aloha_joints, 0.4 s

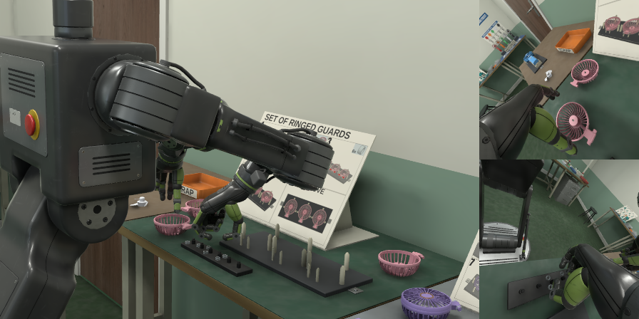R joints 68 5 -90 69 107 -74 -84, 382 84 50, 0 0 -100, -77 63 0, 11, tips 18 28 106, 18 65 107, 6 43 74, -10 40 66, -21 39 60. L joints 50 54 -71 119 35 -113 128, 404 311 81, 0 0 -100, -32 -95 0, 96, tips 15 12 123, 24 -105 124, 6 -106 125, -10 -40 66, -22 -39 60. Torso joints 462. Base. Camera -434 -1047 555, 60 77 -22, 80 -60 3
[0.871, 0.940, -1.240, 2.074, 0.606, -1.967, 2.227, 1.00, 0.015, 0.012, 0.123, 0.024, -0.105, 0.124, 0.006, -0.106, 0.125, -0.010, -0.040, 0.066, -0.022, -0.039, 0.060, 1.186, 0.085, -1.568, 1.202, 1.870, -1.285, -1.459, 0.11, 0.018, 0.028, 0.106, 0.018, 0.065, 0.107, 0.006, 0.043, 0.074, -0.010, 0.040, 0.066, -0.021, 0.039, 0.060, 0.462, 0.000, 0.000, 0.000]

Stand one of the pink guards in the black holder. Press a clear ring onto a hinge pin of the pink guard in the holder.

[0.803, 0.903, -1.274, 1.990, 0.531, -1.886, 2.245, 1.00, 0.015, 0.012, 0.123, 0.024, -0.106, 0.124, 0.005, -0.106, 0.125, -0.010, -0.040, 0.066, -0.021, -0.039, 0.061, 1.122, 0.076, -1.581, 1.144, 1.831, -1.249, -1.515, 0.11, 0.018, 0.029, 0.106, 0.018, 0.066, 0.107, 0.006, 0.044, 0.074, -0.010, 0.041, 0.066, -0.020, 0.039, 0.060, 0.462, 0.000, 0.000, 0.000]
